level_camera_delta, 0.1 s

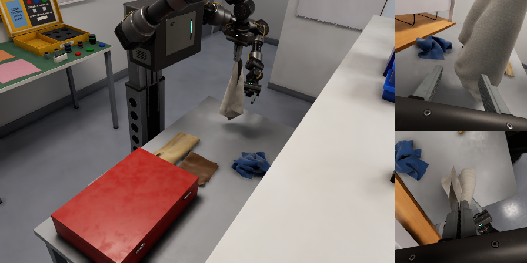R 209 534 1260, 0 100 0, -72 0 69, 2. L 305 799 1354, -32 21 -92, -94 -1 33, 59. Base. Camera 941, 4 60 80, 100 -7 0

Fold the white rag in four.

R500500500500500500501 L500500500 B500500500
